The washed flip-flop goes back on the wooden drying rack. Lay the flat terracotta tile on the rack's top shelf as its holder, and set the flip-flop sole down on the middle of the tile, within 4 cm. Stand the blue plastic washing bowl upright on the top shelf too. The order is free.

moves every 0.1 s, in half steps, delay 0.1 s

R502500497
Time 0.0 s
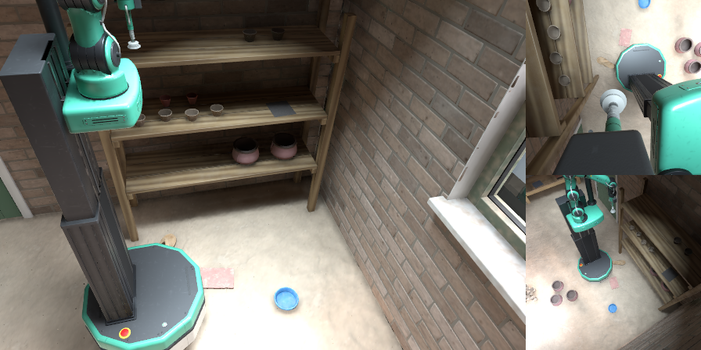C542 R396635564500600500526500403040e395529492

R503500495502500501500
R505498489504500501500
R504498486
hold
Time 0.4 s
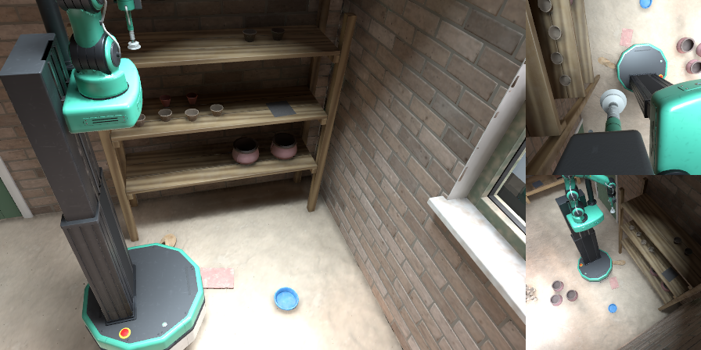C542 R396635562500600502526502403040e395529491

hold
hold
hold
hold
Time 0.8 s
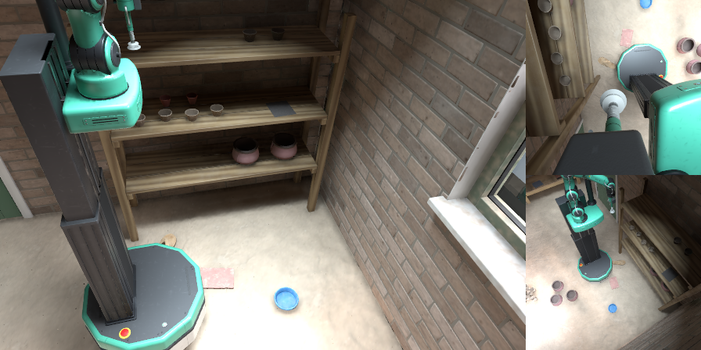C542 R396635562500600502526502403040e395529490

R503498495
hold
hold
hold
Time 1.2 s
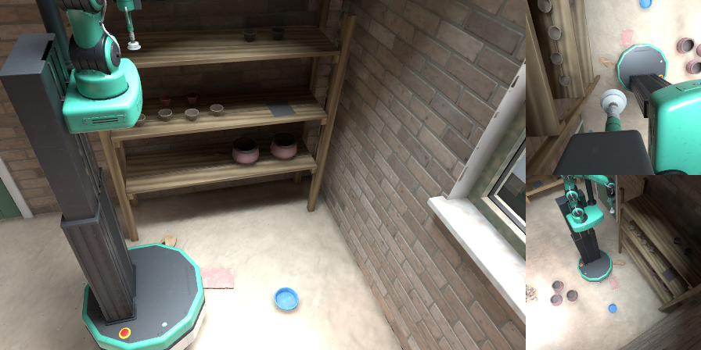C542 R397635562500600502526502403040e395529489

hold
R504502498
R502510497e501510503
R502518497e499520502
R502522497e500526500
R503526499e500530500
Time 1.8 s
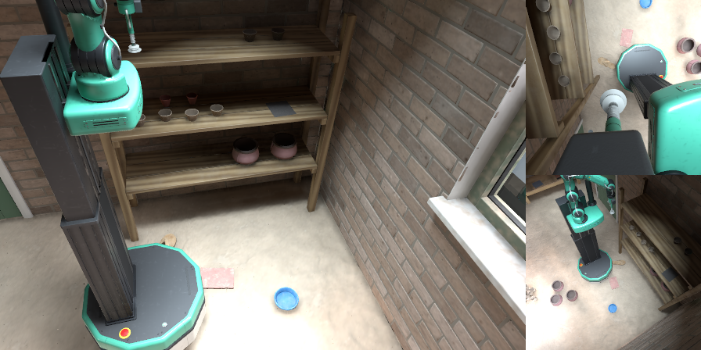C542 R397638562500600502526502403040e395531490

R501534498e501538503
R501542498e501542503
R501546498e499542504
R502552497e499542509
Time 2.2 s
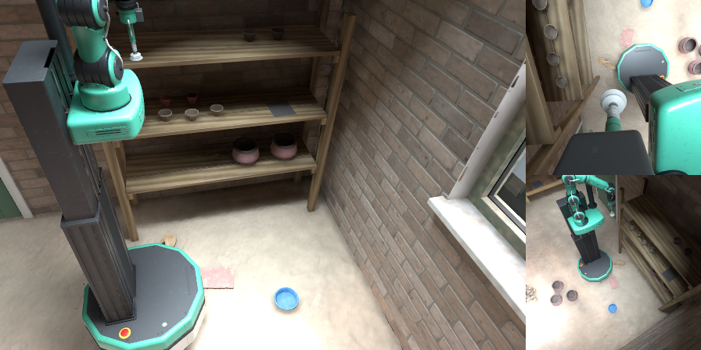C542 R397646562500600502526502403040e395538489

R502550497e500542507
R501542498e501542503
R501540498e501542503
R501540498e501542503
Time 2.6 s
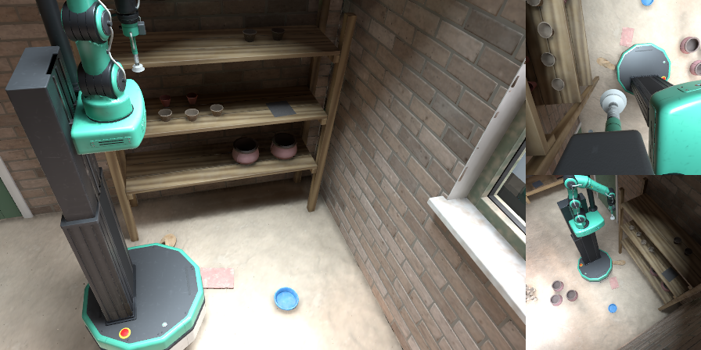C542 R397656562500600502526502403040e395547490

R502542497e501542503
R504538498e500542500
R504540498e499542502
R501540498e499542502
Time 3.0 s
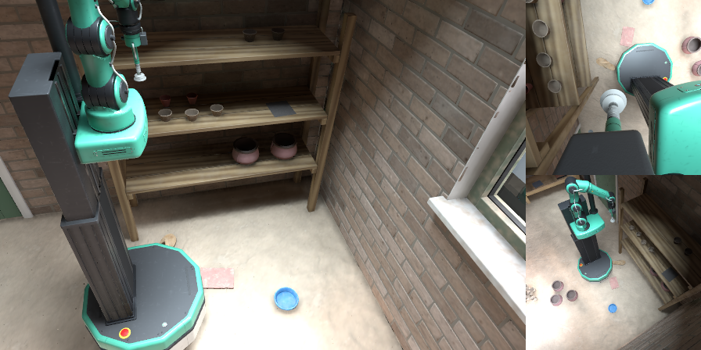C542 R397665562500600502526502403040e395556490

R501542498e501542503
R501544498e501542503
R501542498e501542503
R501538498e500542500
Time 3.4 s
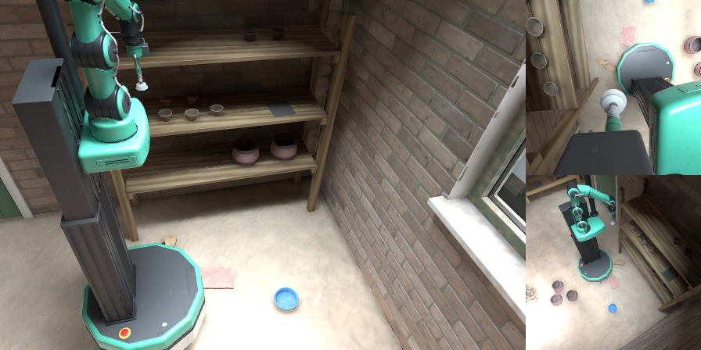C542 R397675562500600502526502403040e395566490

R501542498e499544502
R502540497e500544500
R502544497e501544503
R503542499e501542503
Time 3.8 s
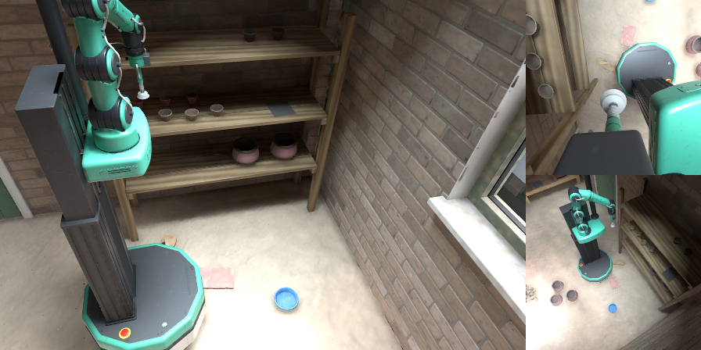C542 R397684562500600502526502403040e395575490

R501540498e501542503
R501542498e501542503
R501540498e501542503
R502540497e499542502
